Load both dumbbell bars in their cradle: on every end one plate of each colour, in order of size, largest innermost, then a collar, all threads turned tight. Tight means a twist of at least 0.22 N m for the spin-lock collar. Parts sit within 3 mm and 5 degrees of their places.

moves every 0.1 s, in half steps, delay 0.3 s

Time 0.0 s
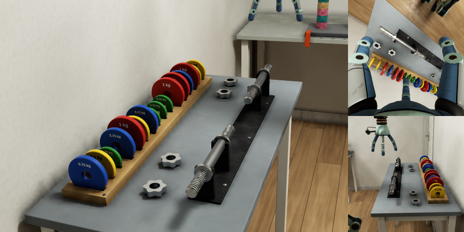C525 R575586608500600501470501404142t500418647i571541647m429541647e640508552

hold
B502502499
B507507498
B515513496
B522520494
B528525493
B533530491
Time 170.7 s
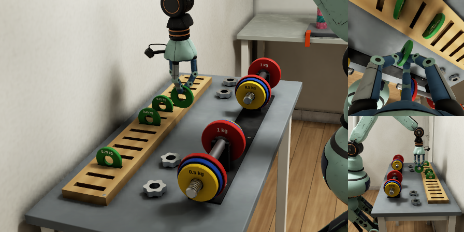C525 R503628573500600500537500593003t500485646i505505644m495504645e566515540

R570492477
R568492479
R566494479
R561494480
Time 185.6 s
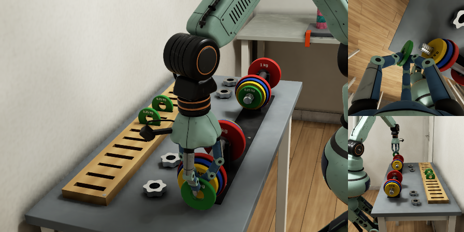C525 R504626442500600500537500593003t500485646i504505645m494505644e561520491

R500500500
hold
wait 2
R491512514
R481528529499498501500
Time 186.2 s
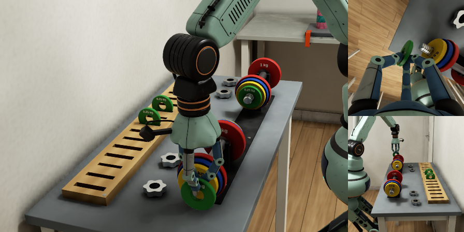C525 R504627442500600500537500593003t500485646i504505645m494505644e561520491

R477534536
R481530538
R491518531
R501506524
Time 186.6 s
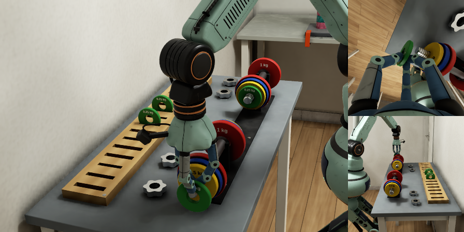C525 R501631447500600500536500593003t500485646i504505645m494505644e559521493

R507500519
R510498519
R510498519
R508498520
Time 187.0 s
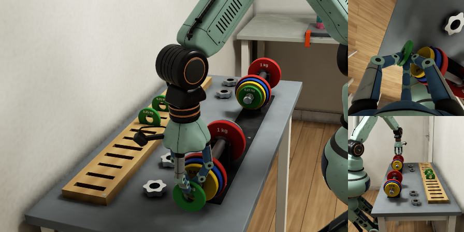C525 R500634453500600499536501593003t500485646i504505645m494505644e558521495

hold
hold
hold
R501500501t500515493i484489488m516490489
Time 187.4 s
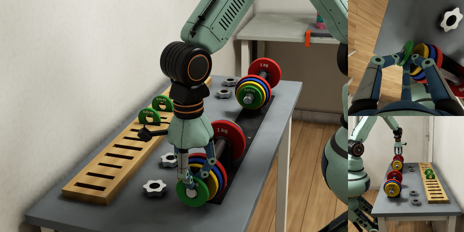C525 R501634457500600499536501593003t500485646i504505645m494505644e559519497

Rt500499500i499500500m500499500
Rt500498500i502501500m498501500
Rt500497500i503502500m497502500
Rt500498499i503502499m497502499
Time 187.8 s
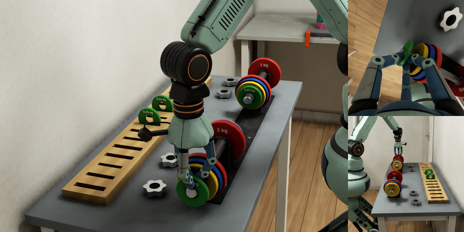C525 R502634457500600500537500593005t500483647i504505645m493504645e559519497

Rm498502500
Ri502502500m498503500
Rm498503501
R500486500t500488500i519511501m484511502
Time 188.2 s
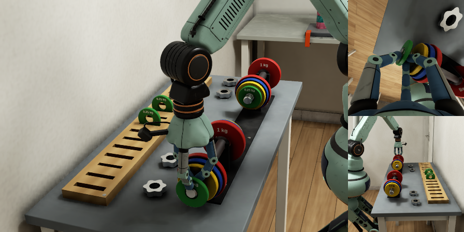C525 R502634456500600500536500593010t500480646i507506644m491505644e559519497

R499462499t500486500i526515501m477515502
R493458481t500491501i524513501m479513502
R481478452t500497500i509504501m492504501
R476510440i500499501m500499501
R480540453501502499500i497497501
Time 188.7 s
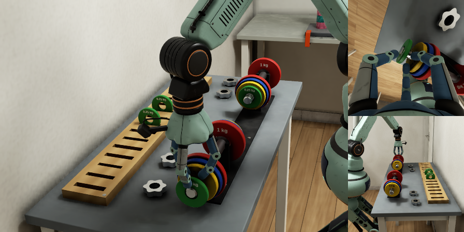C525 R501629456500600500536501593045t500468646i526516646m474516646e561518497

R491556479
R500558500
R507542519
R512520530
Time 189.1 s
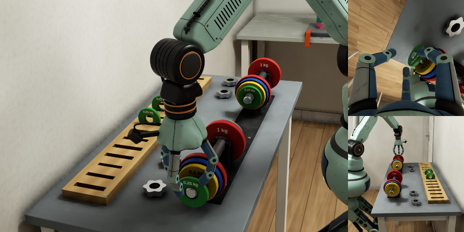C525 R497633446500600501537499593051t500467646i530517647m471517647e555525490

R515504533
R516500534
R511500526
R504500513i499501500
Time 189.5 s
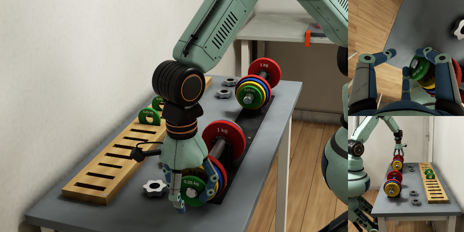C525 R499640450500600500537500593050t500467646i529516647m471516647e555524492

hold
Ri499504500m501504500
Ri499505500
R497490494m502505500
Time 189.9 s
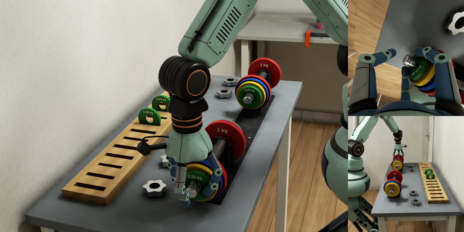C525 R501640454500600500537500593048t500467646i529514647m471514647e556523494

R492472480i499506500m502506500
R491454479500492500500t500504500i495499500m505499500
R492438491500480500500i497496500m503497500
R491436514499468501500t500504500i497496500m503496500
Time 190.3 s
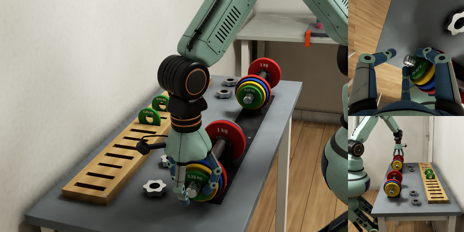C525 R500638452500600500537500593049t500467646i528518646m473518646e556523493

R491446534499458501500t500504500i496497500m503497500
R489458549500452500500t500504500i496498500m504497500
R486468558500450497500t500499500i500499500m500499500
R486478566499448499500t500506498i492495497m508495497
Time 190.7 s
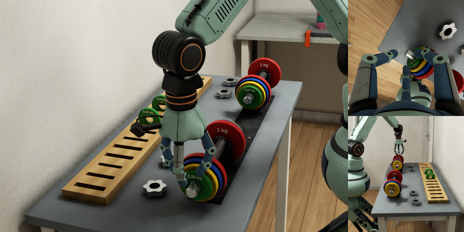C525 R498625454499600500515500599039t500472646i524514646m476514646e560518497

R484484573500444500500t500502500i499499500m501499500
R484490573501444501500t500505499i493496498m507496498
R484494570500448500500t500499501i502502501m498501501
R484498570500448500500t500499501
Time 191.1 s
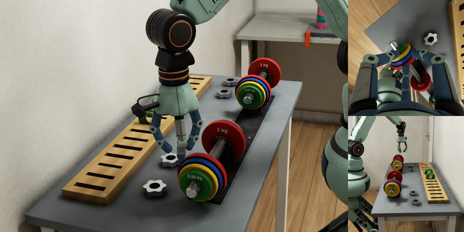C525 R495619469500600499476501597028t500477645i518510645m481511645e563515504

R484498573500446500500
R484500576500444500500i502501501m498501501
R481504582501440501500
R483506580501440501500
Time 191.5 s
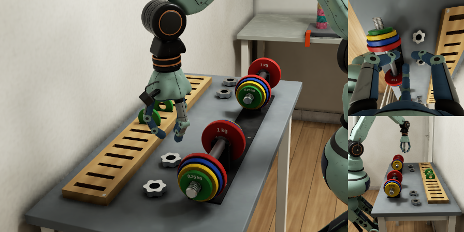C525 R491618484500600499440501580030t500476646i520512646m480511646e563514510

R484506573500446500500
R483508572500446500500
R481510579501440501500
R483512580501440501500
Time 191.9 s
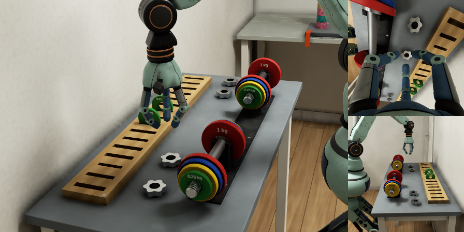C525 R487619501500600499412500548032t500476646i521512647m479512647e562515516

R483512577500442500500
R483512575500444500500
R483512572501446501500
R483514575501444501500
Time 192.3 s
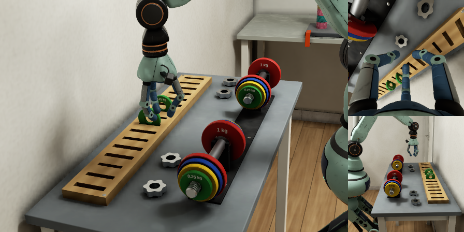C525 R483622519500600499400500505032t500476646i521512647m479512647e560517522

R483516577501442501500
R484518579500442500500
R484516570500446500500
R486516566501450501500
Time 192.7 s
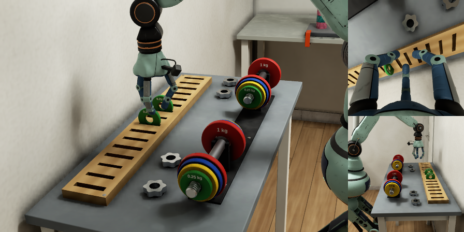C525 R480625535500600500407500464032t500476646i521512647m479512647e556520527

R486516566501450501500
R486518566501450501500
R484520568501450501500
R485522562501452501500
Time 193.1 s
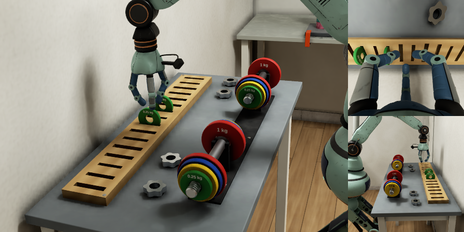C525 R476628550500600499428500431032t500476646i521512647m479512647e551525534

R488524553500456500500
R494518537500468500500
R497510517
hold
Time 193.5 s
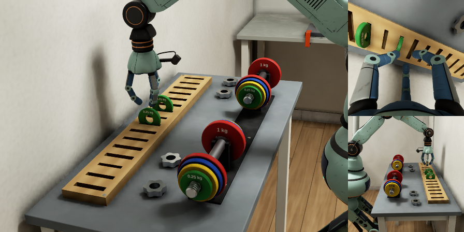C525 R473633564500600500456500410032t500476646i521512647m479512647e547531540

hold
hold
R499516499
R497534497t500505500i496497500m504498500
R497540497
